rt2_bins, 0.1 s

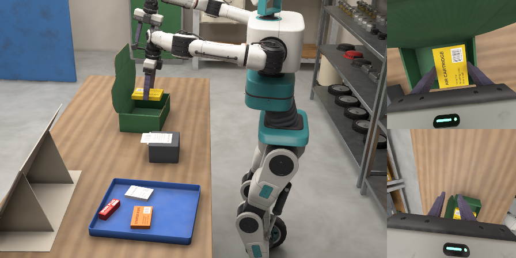R 647 -201 264, 24 11 -97, -97 -5 -24, 40. L 566 -11 116, 14 0 -99, 6 -100 1, 93. Base. Camera 58 1769 868, 15 -88 -45, -98 -18 2

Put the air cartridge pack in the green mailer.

0 128 128 128 128 128 128 175 129 128 123 128 128 128 82 128 128 128
